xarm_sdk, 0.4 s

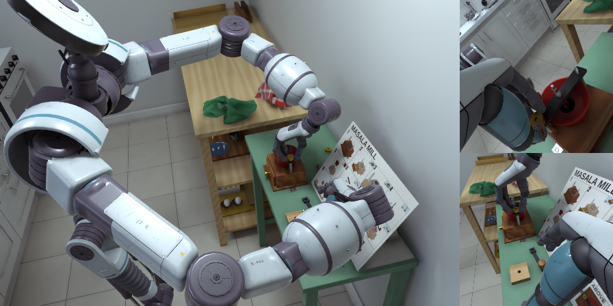R 676 -87 191, -54 19 -82, 34 94 0, 119, tips 21 -14 152, 30 130 154, 6 130 154. L 616 215 151, 0 0 -100, 97 -26 0, 18, tips 21 -38 153, 34 -76 154, 9 -76 154. Base. Camera 516 -917 1111, -8 77 -63, 99 2 -11
right.set_servo_cartesian([676.4, -87.2, 191.2, -179.9, -34.8, 160.2])
right.set_gripper_position(850)
right.move_thumb(21.3, -13.7, 151.9)
right.move_index(29.9, 129.7, 153.6)
right.move_middle(5.8, 130.3, 154.5)
left.set_servo_cartesian([616.3, 215.3, 150.6, -179.8, 0.1, 75.0])
left.set_gripper_position(126)
left.move_thumb(21.4, -38.1, 153.1)
left.move_index(34.0, -76.3, 154.0)
left.move_middle(9.1, -76.1, 154.5)
base.move(0.0, 0.0, 0.0)

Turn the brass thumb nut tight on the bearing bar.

right.set_servo_cartesian([675.9, -87.5, 191.7, -180.0, -34.7, 160.3])
right.move_thumb(21.2, -13.5, 151.9)
right.move_index(30.0, 129.5, 153.6)
right.move_middle(5.7, 130.2, 154.5)
left.set_servo_cartesian([615.3, 215.0, 156.6, -180.0, -0.4, 100.1])
left.set_gripper_position(150)
left.move_thumb(20.6, -36.2, 153.3)
left.move_index(34.3, -78.5, 154.4)
left.move_middle(9.2, -78.4, 154.7)
base.move(0.1, 0.1, 0.0)
